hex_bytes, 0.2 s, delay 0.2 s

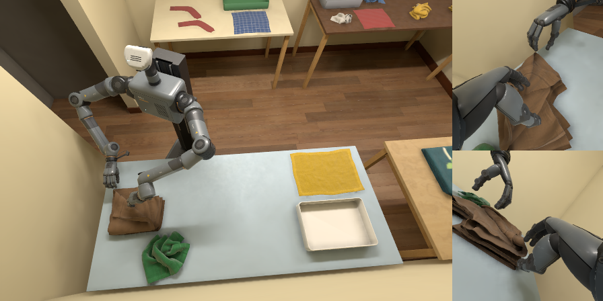R -678 1257 438, 6 76 -65, 8 -65 -76, 41, tips 17 18 123, 26 76 124, 6 76 125, -15 76 121. L -485 1220 331, 5 100 4, 100 -5 8, 72, tips 17 -4 124, 28 -92 125, 6 -93 125, -17 -93 121. Base. Camera 1329, 0 88 47, 100 0 0

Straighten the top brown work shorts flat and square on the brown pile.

8008008008008008009218008008008008008008008008008008008007936F97AA8457DC6A36528008087F47FA82E7F78008317FA803815800800800800
